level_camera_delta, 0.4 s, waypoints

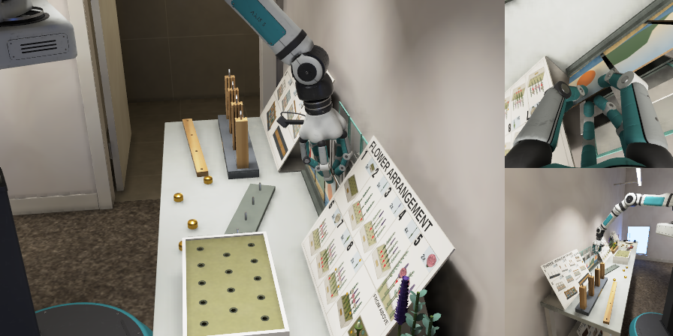R 165 627 1225, 21 98 2, 97 -21 11, 17, tips 0 -16 147, 35 -11 147, 10 13 147, -10 14 147, -35 -11 147. Base. Camera 784, -1 45 89, 100 2 0

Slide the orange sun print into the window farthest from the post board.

R500509500500500500499t500500500i500500500m499500500r501500500l500500500
